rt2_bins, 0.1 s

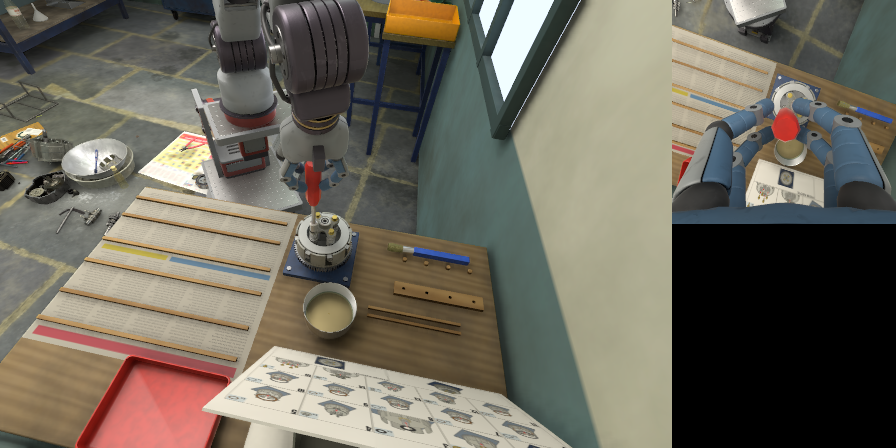R 843 -19 257, -31 9 -95, 27 96 1, 20, tips 19 -18 147, 18 17 147, -18 17 147, -18 -18 147. Camera 1223 -175 626, -56 31 -77, 43 90 5

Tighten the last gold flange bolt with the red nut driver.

0 128 128 128 128 128 171 216 128 128 128 128 128 128 128 128 128 128 128 128
